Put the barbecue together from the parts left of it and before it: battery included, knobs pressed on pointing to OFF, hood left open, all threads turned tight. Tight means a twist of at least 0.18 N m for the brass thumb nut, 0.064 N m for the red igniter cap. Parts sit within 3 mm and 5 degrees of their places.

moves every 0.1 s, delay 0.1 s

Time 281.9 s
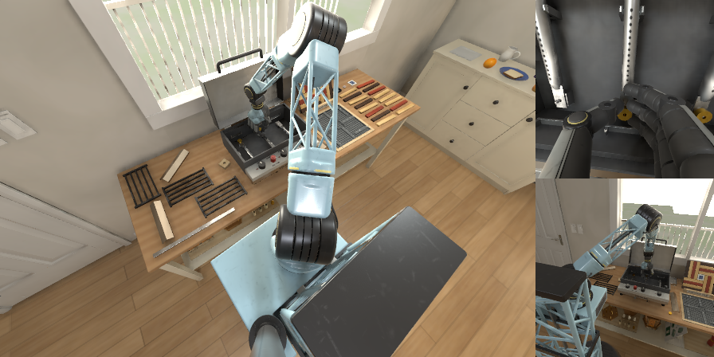C558 R491713465508600505417510445003t500487675i530507677m500513677r470516678e529562393

R499503500
R499503499
R499503498
R500503498
R501503499
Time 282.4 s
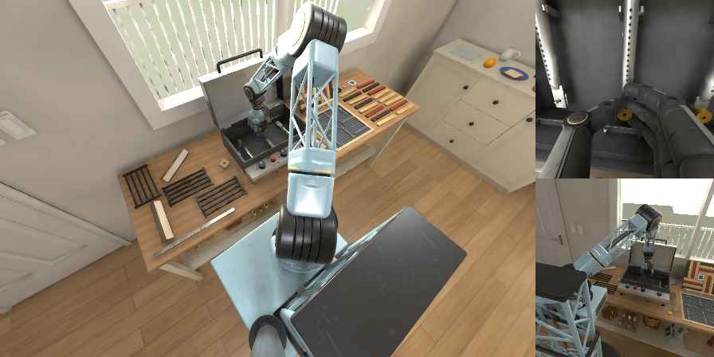C558 R491713464508600505417510445003t500487675i530507677m500513677r470516678e529562393

hold
R500504500
hold
hold
R500501499
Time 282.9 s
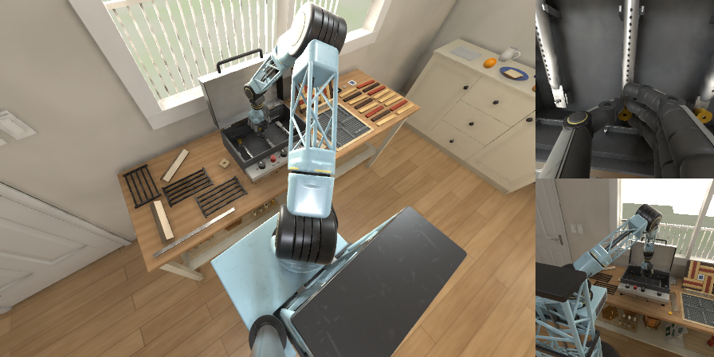C558 R491713465508600505417510445003t500487675i530507677m500513677r470516678e529562393

R500497499
R500495500
R500493500t500505498i500501500m500497499
Rt500503499r500495498
Rm500498499
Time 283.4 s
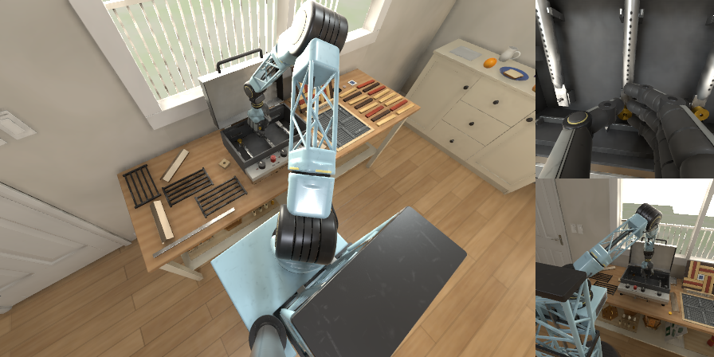C558 R491711464508600505417510445004t500487675i530507677m500513677r470517678e529561392

hold
R500499500
hold
hold
R500503500500499500500
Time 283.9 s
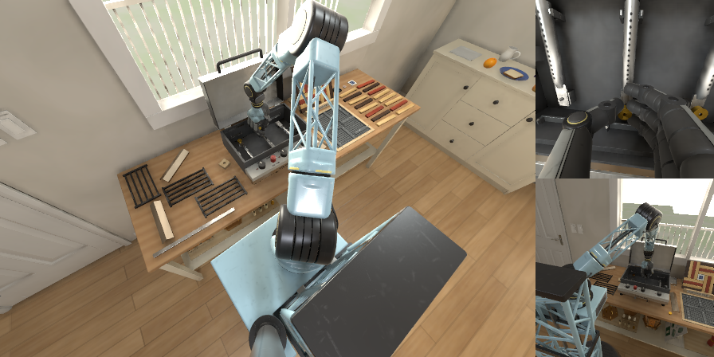C558 R491711464508600505417510445004t500486676i530507677m500514677r470517678e529561392

R500507499
R500508499
R500507499
hold
hold
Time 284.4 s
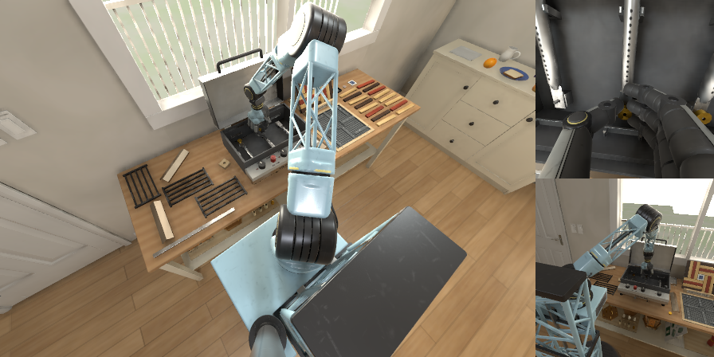C558 R491714464508600505417510444004t500486676i530506676m500514677r470517678e529563393

Rt500505498m500497499r500494498
Rt500506497
R501502500t500507497m500496499
R501503500500496500500
R501504501500494500500t500506498r500493497
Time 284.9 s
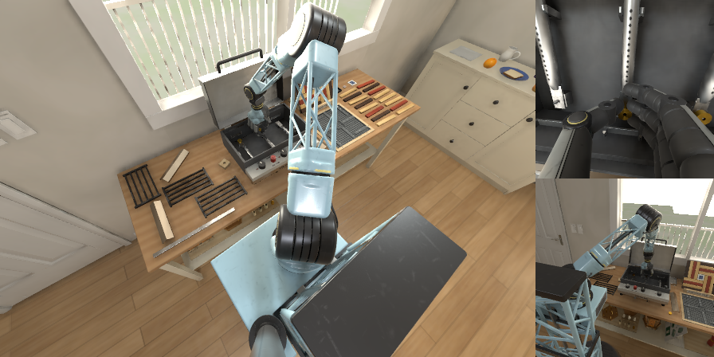C558 R491714464508600505419509443004t500487675i530506675m500513677r470516678e529563393

R500505500501503500500
R499504500501513500500t500505498m500497499r500495498
R499504499501512500500t500502499i500502501m500499500r500499500
Rt500500499m500501500r500501500
R500502500
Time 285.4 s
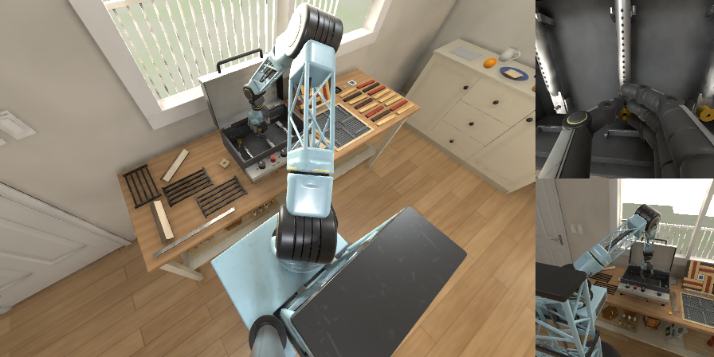C558 R491714464509599504413510452005t500486676i530502673m500514678r470517678e527563393

Rt500499500i500506502m500501500r500501500
Rm500502500r500501500
Rt500497500i500509503m500504500r500503500
Rt500491500i500518504m500508500r500508500
Rt500486499i500524505m500511500r500510500
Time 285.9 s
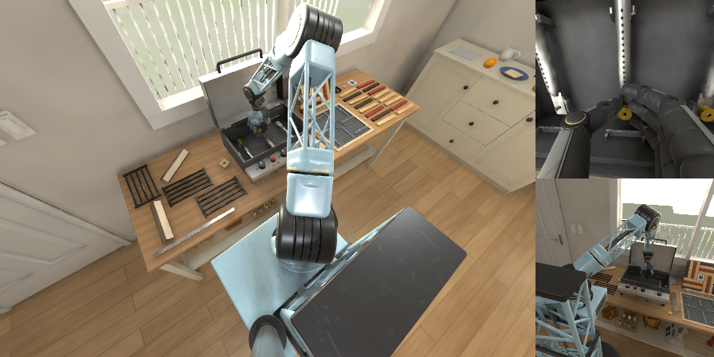C558 R491714464509599504413510452013t500482676i530505673m500518678r470521678e527563393

Rt500486500i500529505m500512500r500511500
Rt500489500i500520502m500510500r500510500
Ri500508501m500506500r500506500
Ri500500501r500502500
Rr500499500
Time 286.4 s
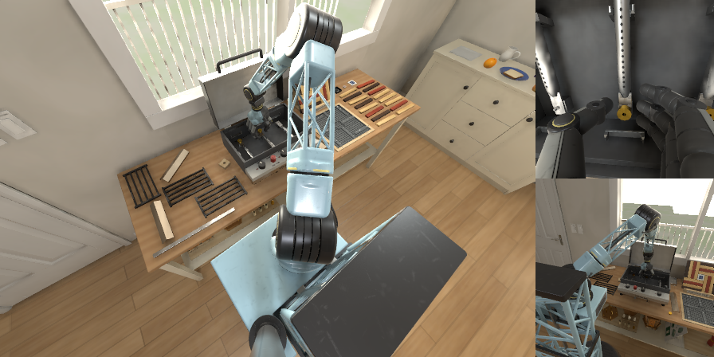C558 R491715464509599505413510452041t500467676i530533678m500531678r470533678e527563393

Rr500498500
R500500499500498500500
R500500499501496499500
R500501498503493499500
R500502497503491498500
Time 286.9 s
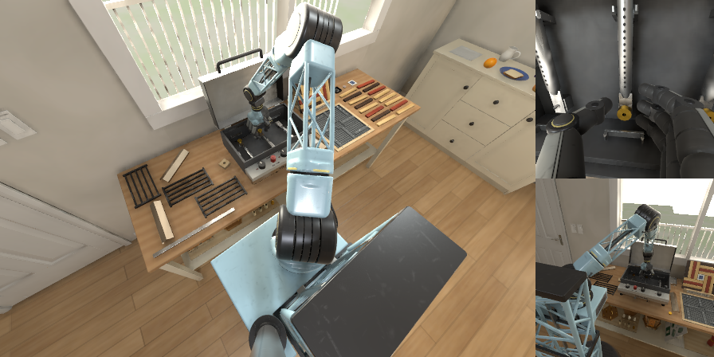C558 R491715464510599507416512447042t500467676i530531679m500531678r470532678e526562392

R501502497504490498500
R501501497504490498500
R501501497504490498500
R500501497504491498500
R501502498503492498500
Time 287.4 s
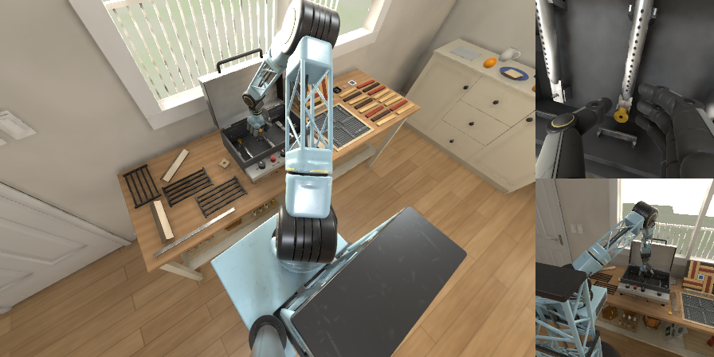C558 R491716462511598516427519434042t500467676i530531679m500531678r470532678e523559391

R501501498502493498500
R500500498502496499500
hold
hold
hold
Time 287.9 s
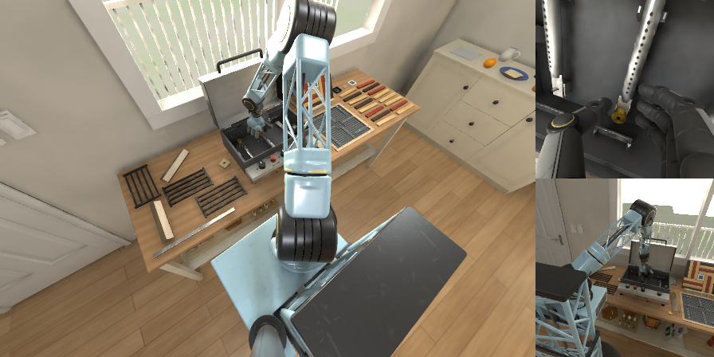C558 R491716462512598519432522430042t500467676i530531679m500531678r470532678e521557390

hold
hold
R492502513
R484503524499500499500
R480505515e494516509
R483504497
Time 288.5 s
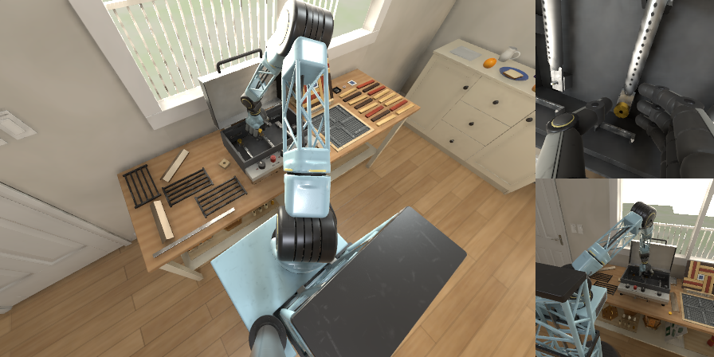C558 R487717468512598518432521430042t500467676i530531679m500531678r470532678e519562393

R494501488
R504500489
R508501487
R507499484t500506499
R502497483t500508499
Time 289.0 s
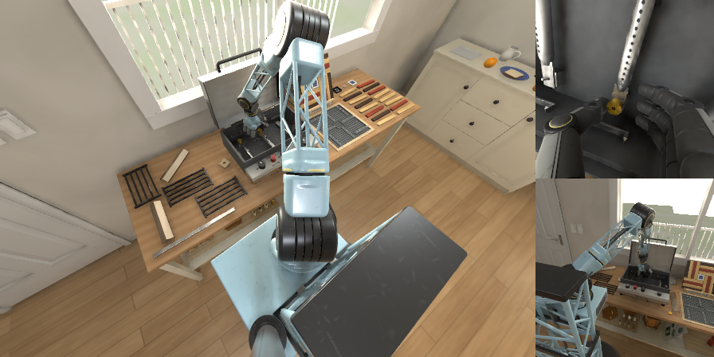C558 R486718463513598518432522430048t500461676i530531679m500531678r470532678e518559391

R500496485t500510499
R506496497t500511498
R512496511t500511498
R504499524
R490502526t500501500
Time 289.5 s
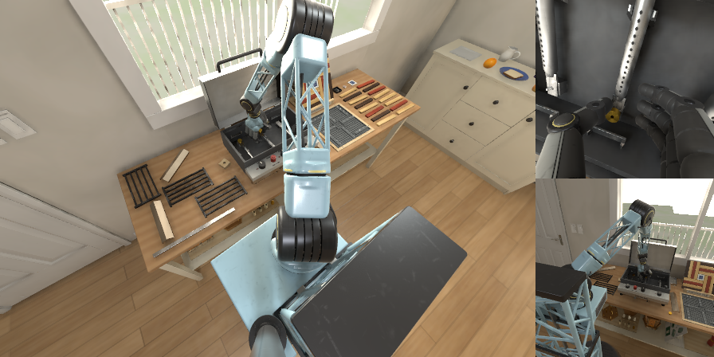C558 R490716463513598518432522430038t500470675i530531679m500531678r470532678e521559391

R481504513t500497501
R483504497t500496501
R495502489
R504501488t500499500
R508501486
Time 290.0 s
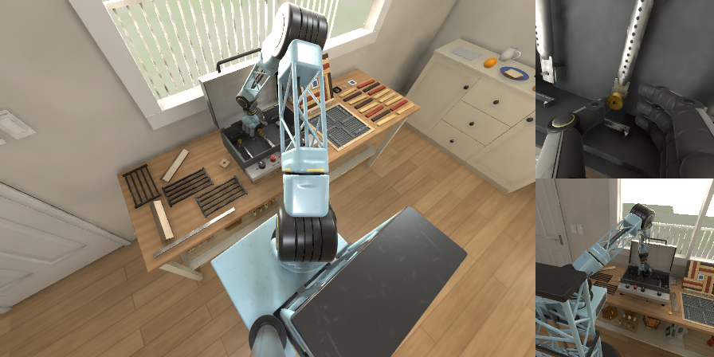C558 R485718466513598518432522430045t500463677i530531679m500531678r470532678e517561392

R507500483t500505499
R503498482t500507498
R501496484t500509498
R506495497t500510498
R512496512t500510498
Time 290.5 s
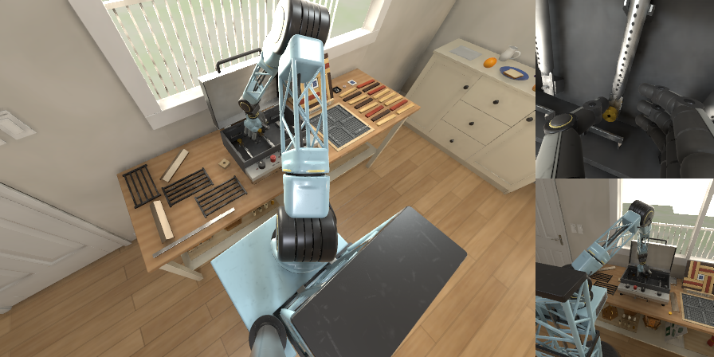C558 R488717459513598518432522430046t500463676i530531679m500531678r470532678e518557389

R504499524t500508498e512512508
R490503525t500501500e503517511
R482504512t500497501
R483504497
R495502489
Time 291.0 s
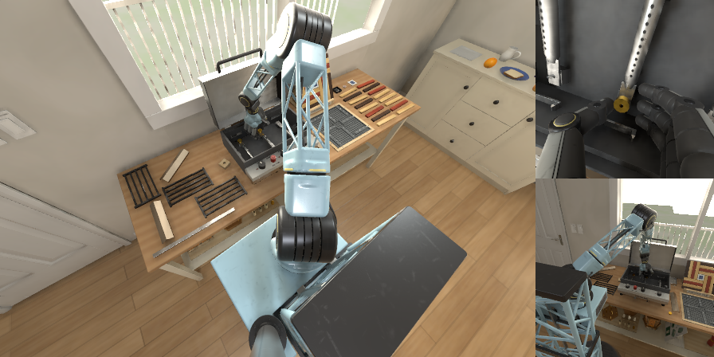C558 R485718467512598518432521430040t500469675i530531679m500531678r470532678e518562393

R504501488t500499500
R508501486t500503499
R506500484t500505499
R502497483t500508499
R500496485t500510498
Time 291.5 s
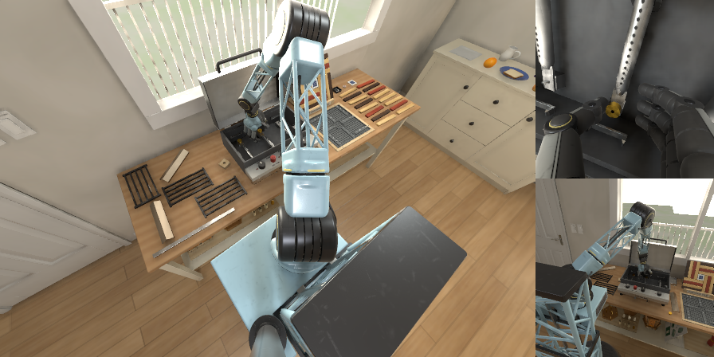C558 R487718462513598518432522430048t500460677i530531679m500531678r470532678e518558390

R507495497t500511498
R514496509t500511498
R512497511t500508498
Rt500501500
R500499501t500497501
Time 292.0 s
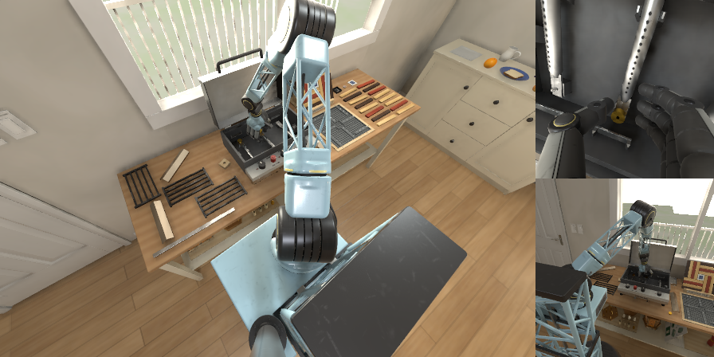C558 R491716462512598518432521430037t500471675i530531679m500531678r470532678e521558390

R500500500t500496501
hold
Rt500498500
hold
R501500500
